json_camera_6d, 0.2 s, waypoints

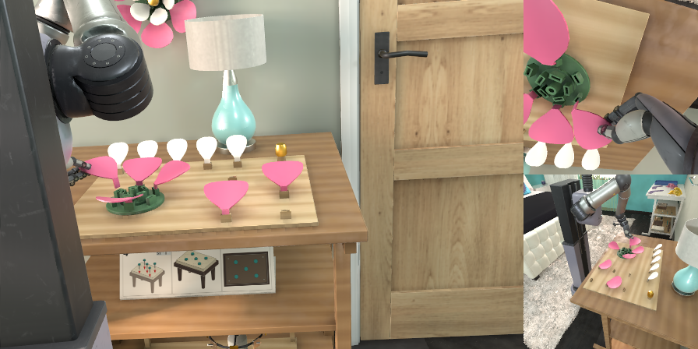R -380 -8 1107, 58 -6 81, -30 91 29, 0, tips 13 31 105, 17 43 106, 4 44 104, -11 42 102. Base. Camera 1237, -7 -93 -35
{"arm": {"position": [-0.380, -0.008, 1.107], "rotation": [0.755, 0.412, -0.510, -0.302, 0.909, 0.287], "gripper": 0.000, "thumb": [0.013, 0.031, 0.105], "index": [0.017, 0.043, 0.106], "middle": [0.004, 0.044, 0.104], "ring": [-0.011, 0.042, 0.102]}, "base": [0.000, 0.000, 0.000]}

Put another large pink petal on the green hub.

{"arm": {"position": [-0.379, 0.000, 1.109], "rotation": [0.756, 0.411, -0.509, -0.299, 0.909, 0.289], "gripper": 0.000, "thumb": [0.013, 0.041, 0.101], "index": [0.017, 0.042, 0.105], "middle": [0.003, 0.044, 0.104], "ring": [-0.011, 0.040, 0.102]}, "base": [0.000, 0.000, 0.000]}
